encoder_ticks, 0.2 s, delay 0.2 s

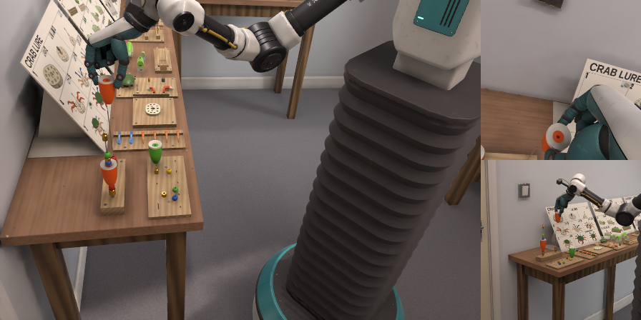R joints 30 30 92 7 -89 55, 554 -464 259, 21 15 -97, 57 -82 0, 17, tips 15 25 124, 15 69 125, 6 45 62, -10 43 56, -22 42 51. Torso joints 449. Base. Camera 949 247 691, -61 -49 -62, -69 72 10
2390,2384,3095,2128,1039,2673,17,15,25,124,15,69,125,6,45,62,-10,43,56,-22,42,51,449,0,0,2048

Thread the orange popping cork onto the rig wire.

2407,2360,3074,2105,1044,2664,1,16,36,122,16,59,123,6,45,62,-10,43,55,-22,42,51,449,0,0,2048
